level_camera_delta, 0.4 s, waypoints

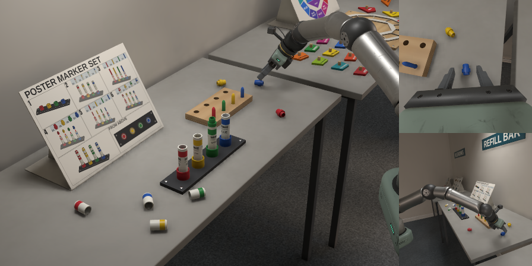R 224 878 1926, -58 79 22, 35 0 94, 52. Base. Camera 1712, -1 51 86, 100 1 0

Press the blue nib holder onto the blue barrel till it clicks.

R499506501500500500501 B500500500
